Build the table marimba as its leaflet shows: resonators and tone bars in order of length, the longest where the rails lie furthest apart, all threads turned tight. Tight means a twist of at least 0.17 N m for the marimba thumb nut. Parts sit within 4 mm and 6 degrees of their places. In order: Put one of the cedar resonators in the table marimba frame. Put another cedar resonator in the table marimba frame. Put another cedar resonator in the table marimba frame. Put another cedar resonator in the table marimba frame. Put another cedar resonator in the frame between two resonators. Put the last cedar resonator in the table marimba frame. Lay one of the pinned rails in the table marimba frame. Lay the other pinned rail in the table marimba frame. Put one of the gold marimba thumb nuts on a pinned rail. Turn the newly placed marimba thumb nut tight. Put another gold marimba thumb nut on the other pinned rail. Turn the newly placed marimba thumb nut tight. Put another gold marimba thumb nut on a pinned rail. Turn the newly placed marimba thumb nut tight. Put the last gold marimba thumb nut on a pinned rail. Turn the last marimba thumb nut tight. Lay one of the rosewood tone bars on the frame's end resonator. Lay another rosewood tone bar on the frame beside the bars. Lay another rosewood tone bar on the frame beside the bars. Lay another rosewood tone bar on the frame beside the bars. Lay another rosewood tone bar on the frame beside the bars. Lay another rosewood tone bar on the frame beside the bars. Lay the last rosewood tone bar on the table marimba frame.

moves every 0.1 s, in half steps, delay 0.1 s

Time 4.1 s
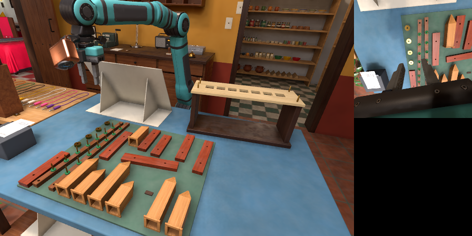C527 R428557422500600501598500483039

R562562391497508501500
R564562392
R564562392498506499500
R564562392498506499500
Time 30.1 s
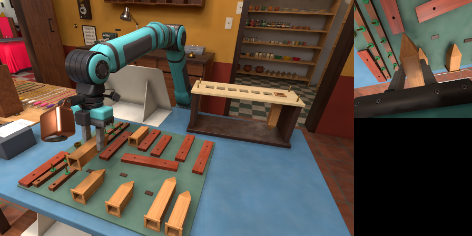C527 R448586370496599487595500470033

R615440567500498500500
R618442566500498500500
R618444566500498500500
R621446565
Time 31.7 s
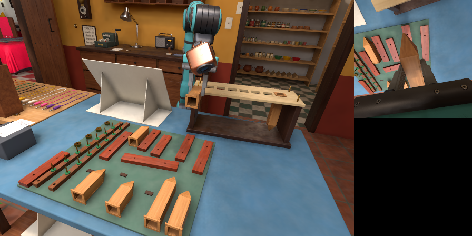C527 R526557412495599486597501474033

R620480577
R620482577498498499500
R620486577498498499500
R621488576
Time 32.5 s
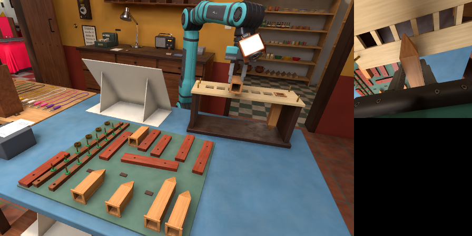C527 R565552435495599484597501476033

R620504571499498497500
R601518559
R578528548
R547526529501498498500
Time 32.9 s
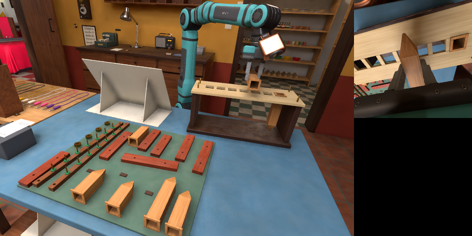C527 R585553447495598483597501477033

hold
hold
R499498502500500500500
hold
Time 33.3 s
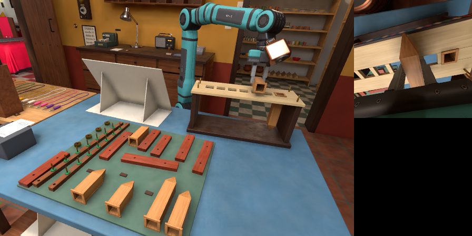C527 R591557450496599483598500478033

hold
R497506501
R497514503
R497520503
R497518503
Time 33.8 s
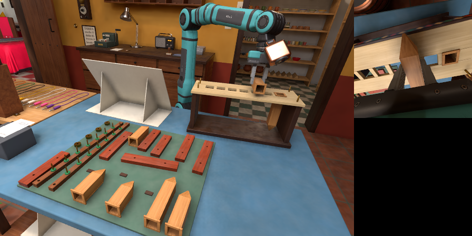C527 R591558450496599483598500478033

R499512502
R499506502
R499502502
hold
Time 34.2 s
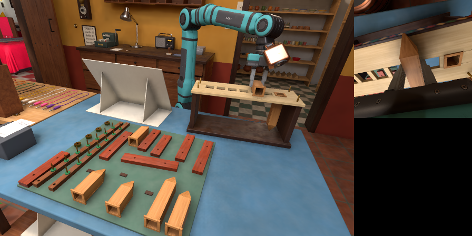C527 R591561450496599483598500478033

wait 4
R495498502
hold
hold
hold
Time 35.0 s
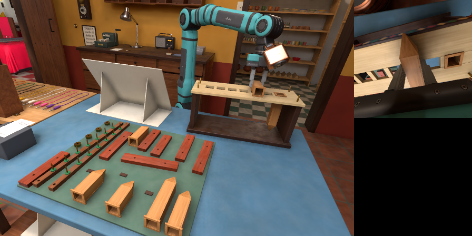C527 R590561450496599483598500478033

hold
R497496501500500500518
hold
hold
R499498502
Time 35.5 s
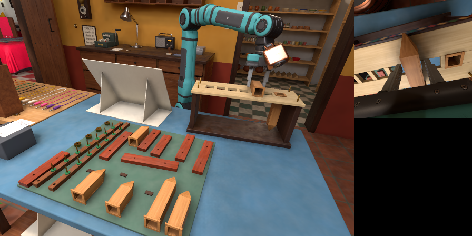C527 R590561450496599483598500478051

R497498492503500499500
R492496476510500497500
R488496459517500496500
R486496447521500495500
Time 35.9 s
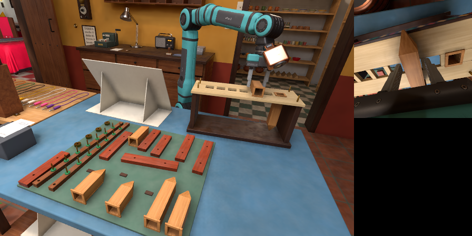C527 R590561448497599486598500478051

R487494445524500494500
R485494445524500494500
R485492445524500494500
R485492445521500495500
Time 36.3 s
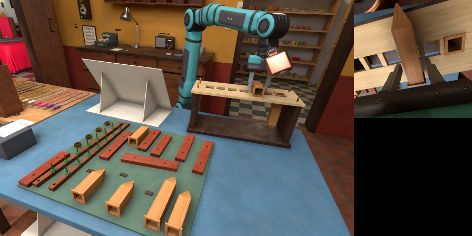C527 R588560439500600499598500478051

R488494450519500495500
R490496460516500498500
R493496474512500498500
R494496487
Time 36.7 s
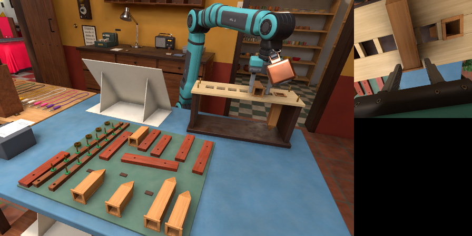C527 R586560431502599510598500478051

hold
hold
hold
R499496502500500500494
hold
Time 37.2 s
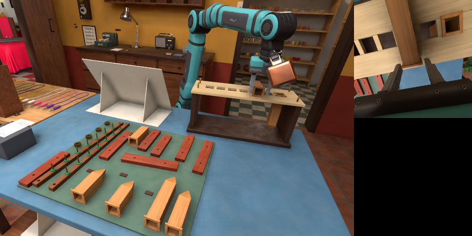C527 R585560429502599512598500478051

hold
R497498501500500500494
hold
R497498501500500500494
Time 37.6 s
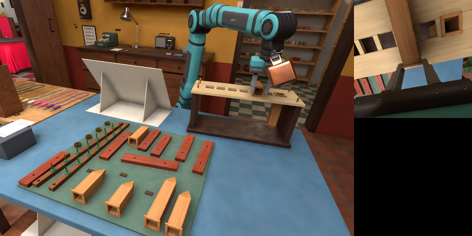C527 R586559429502599512598500478042

hold
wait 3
R499470502
R499438504497500501500
R498402506491504505500
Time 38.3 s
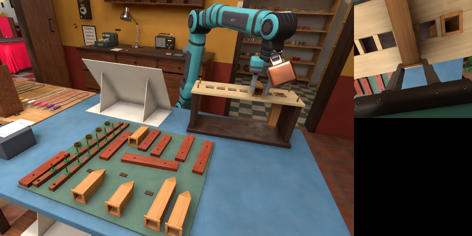C527 R586559429502599512598501478041

R496384509482506512500
R496398511473510519500
R495422513466512525500
R495450513461512528500
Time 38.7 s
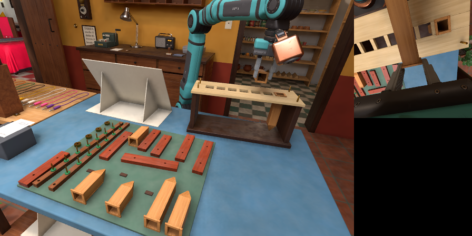C527 R585543430497600504597504475041

R495464513459512527500
R494470515456510525500
R496472516456508525500
R496472516454506523500
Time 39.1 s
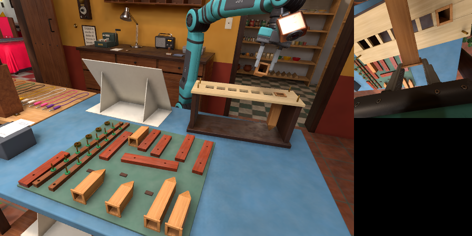C527 R585536432481597483593512467041

R498472516453506522500
R498472516451504520500
R498470516452502518500
R500472517453498516500
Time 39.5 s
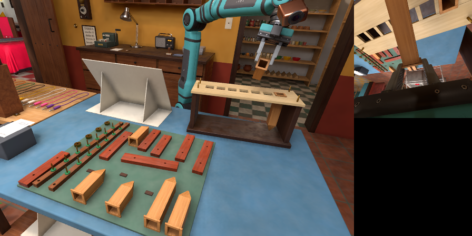C527 R585532434468586460590515460041

R502472516451496515500
R503472519451492515500
R505472519450490512500
R505472519451488511500
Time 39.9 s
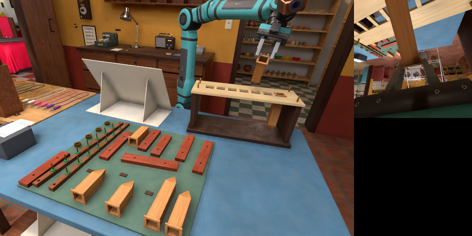C527 R585528436462569438590511457041

R506474522451486509500
R506474522452482507500
R508476523454480508500
R508478524455478506500
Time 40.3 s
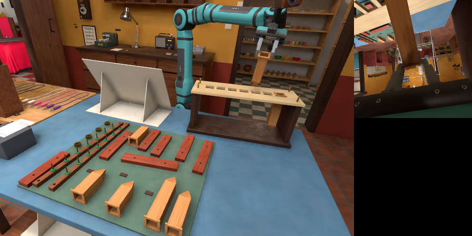C527 R586524439464547419592506462041

R510484523457476507500
R510500523462478504500
R510516519471482503500
R506520513482488502500
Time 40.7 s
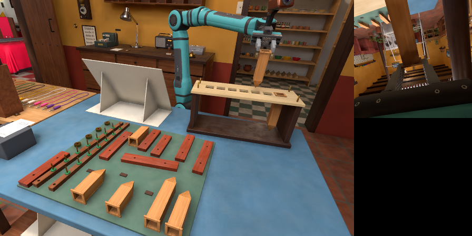C527 R588521443473524407596501472041

hold
hold
R499498504
hold
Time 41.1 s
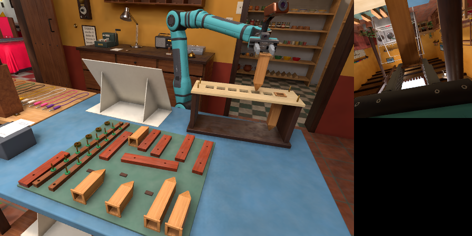C527 R589524444478516404597500478041

hold
R499522502
R499548502
R499574502
R499584502
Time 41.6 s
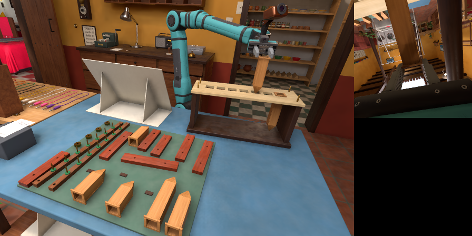C527 R589528444478516404597500478041

R499596502
R499604502
R499612502
R499610502
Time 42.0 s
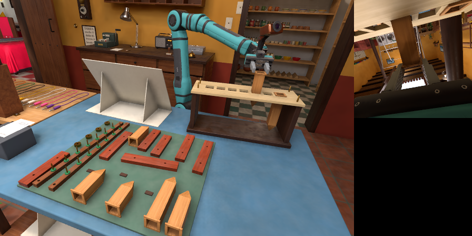C527 R589544444478516404597500478041

R499596502
R499574502
R497546501
hold
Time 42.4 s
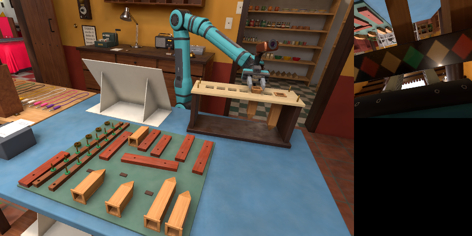C527 R589559444478516404597500478041

hold
hold
hold
R497498501500500500510
R497498501498500499507
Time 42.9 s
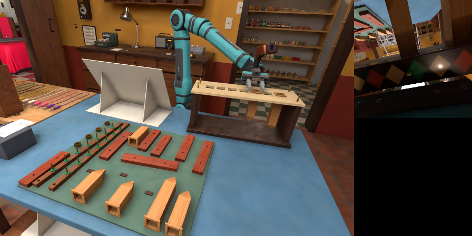C527 R589561444478516404597500478041

hold
hold
R499482502500500500500
R498454499502502501500
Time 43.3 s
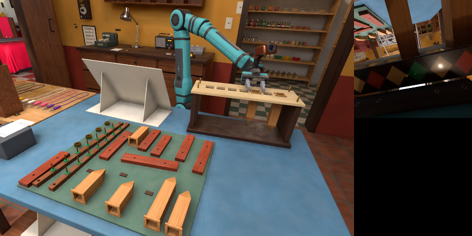C527 R589561444478516404597499478048

R488424487504506501500
R470404467510512502500
R451412440518520503494
R431436413526526504500
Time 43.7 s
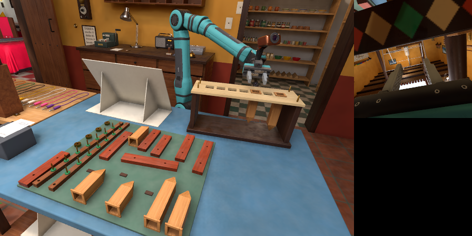C527 R586550441474519405597501474048

R421470396533530504500
R414496386538532502496
R413514384539530500500
R412528386539528498500
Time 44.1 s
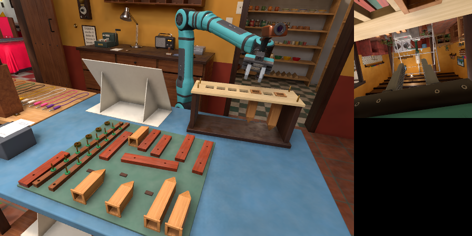C527 R574545424459535416591509460038

R414538386539524498500
R415544389540520496500
R417550390542516493500
R416556392540514490500
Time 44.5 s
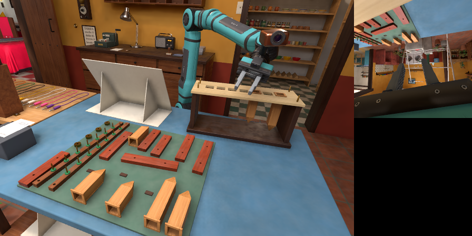C527 R560551405450553432585518451038

R417560394539510488500
R419562395536508486500
R423564396534504483500
R425564395531502482500
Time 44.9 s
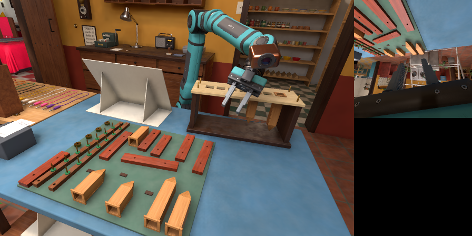C527 R547562388451571449584523451038

R425566395530500479500
R427568396528498479500
R427570396526496478500
R430570395522492476500
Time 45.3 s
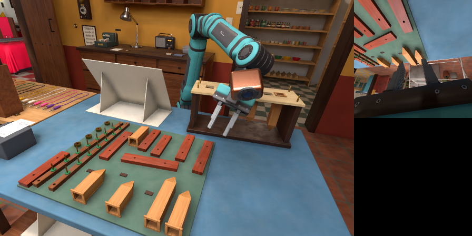C527 R535573371460584463586521455038

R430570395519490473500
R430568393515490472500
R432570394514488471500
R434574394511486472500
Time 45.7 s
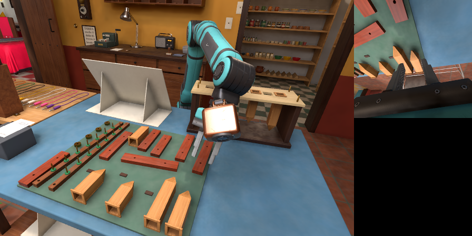C527 R524585353474592471591513461038

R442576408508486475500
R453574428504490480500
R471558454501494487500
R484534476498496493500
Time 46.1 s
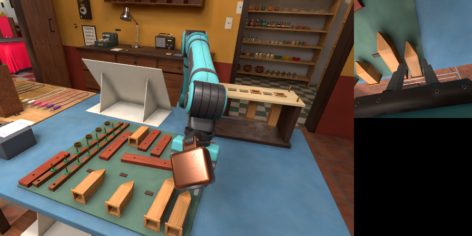C527 R515597338489596475595502468038

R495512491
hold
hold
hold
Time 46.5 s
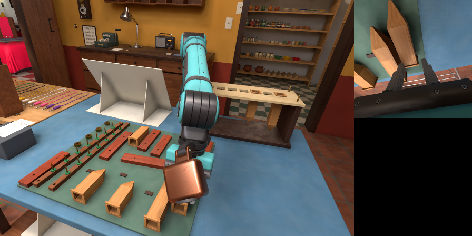C527 R514600336491596474595500469038

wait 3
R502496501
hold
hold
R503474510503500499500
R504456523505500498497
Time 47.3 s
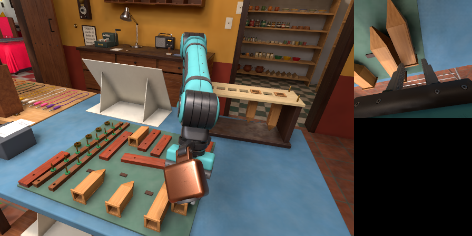C527 R514600336491596474595500469038

R511458560510498495500
R516484595517498494500
R516518595517498494500
R513538572515498495500
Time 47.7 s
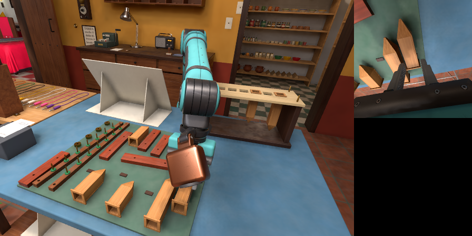C527 R516596346494598480595500470035

R506538539
hold
hold
hold
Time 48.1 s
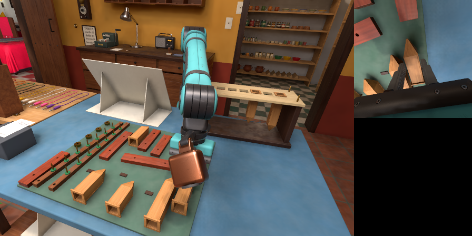C527 R517601352496599485596500471035

hold
R500508500
R500518500498500499500
R500530500
R500534500
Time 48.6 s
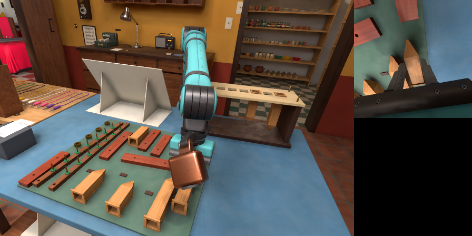C527 R517602352496599485596500471035

R500534500
R500524500
R499512502
hold
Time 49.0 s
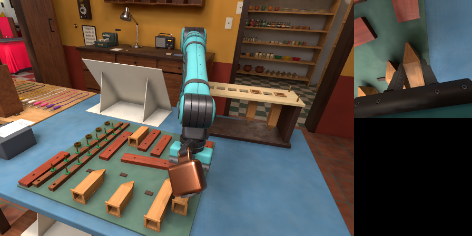C527 R517608352496599484596499471035

R499500502
hold
R501498503500500500494
hold
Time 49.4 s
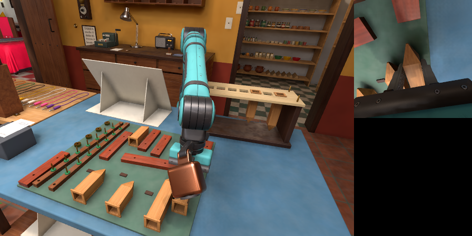C527 R517609352496599484596499471035

hold
hold
R499496502500500500494
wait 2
R499470502
R501440503
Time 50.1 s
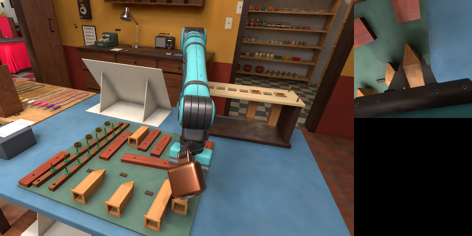C527 R517609352496599484596499471033

R506404513
R513384527
R524382553
R536392577
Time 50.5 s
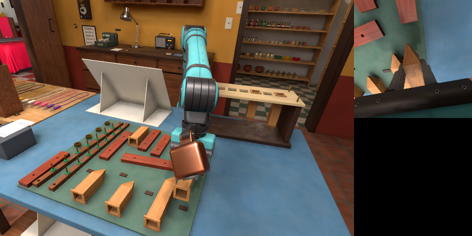C527 R518595354496599484596499471033

R545404597499498502500
R553414607
R555420612500496500500
R556424614
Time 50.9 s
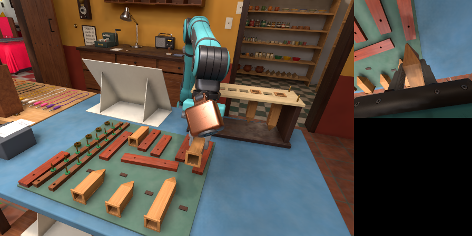C527 R525579369495598483596500471033

R556428614500496500500
R557432617
R559436618500498500500
R558440620500498500500
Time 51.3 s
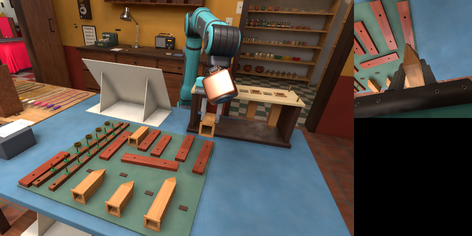C527 R534568388495598483596500473033

R559444622500496500500
R559448624
R560454627
R557460628501498498500
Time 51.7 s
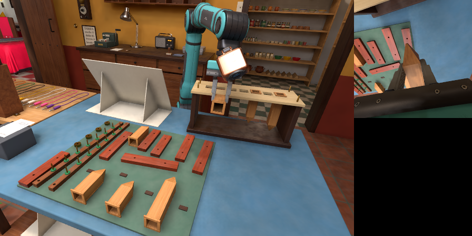C527 R544560407495598482597500475033

R556466630501496498500
R556470632
R557476632500496500500
R557482632
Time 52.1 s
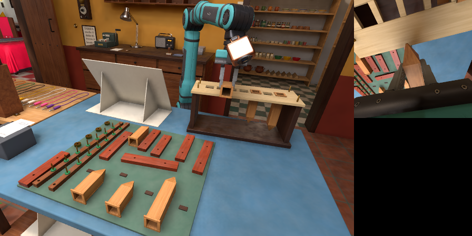C527 R554554428496598482597500476033

R559490633
R559496629500498500500
R550512608
R539526582
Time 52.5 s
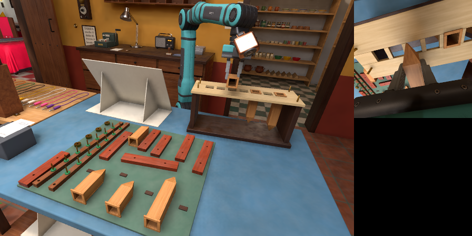C527 R564553449496598481597500478033

R521528549503498499500
hold
hold
hold
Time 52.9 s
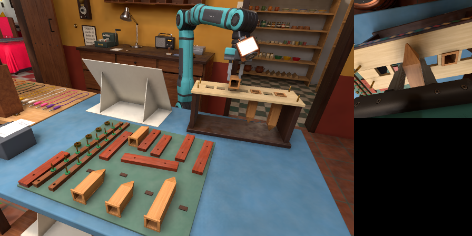C527 R567557457496598482598500479033

hold
R499506502
R499514502
R499520502
R499518504
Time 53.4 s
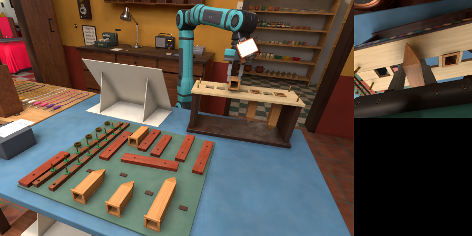C527 R567558457496598483598500479033

R499512504
R499506502
hold
hold
